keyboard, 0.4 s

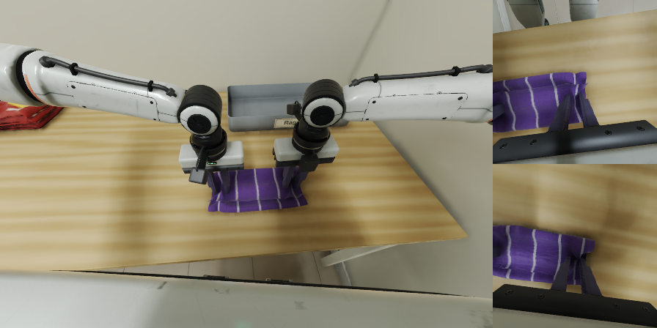R 130 420 249, 1 100 0, 100 -1 9, 22. L -72 420 231, 0 100 0, -100 0 -9, 22. Base. Head 3 53. Camera 436, 0 80 61, 100 0 0

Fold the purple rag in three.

R> a3 s1 x9 L> d3 x9
